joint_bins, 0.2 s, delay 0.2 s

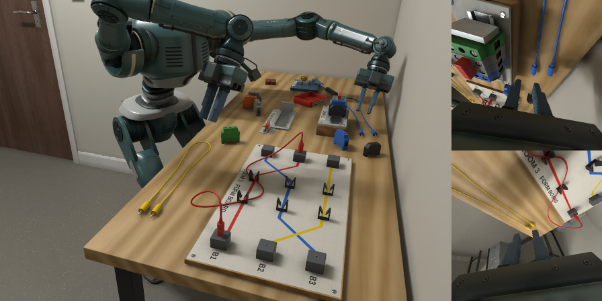R joints 126 23 -127 84 -78 96 -43, 525 -239 178, 8 -50 -86, 100 3 7, 23. L joints 102 42 -119 45 -37 77 112, 610 339 81, 11 -51 -85, 89 44 -15, 23. Torso joints 278. Base. Camera 1162 -755 498, -67 60 -45, 66 75 1

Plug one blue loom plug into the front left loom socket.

128 128 128 128 128 128 128 54 122 125 129 121 129 129 122 53 128 128 128 128
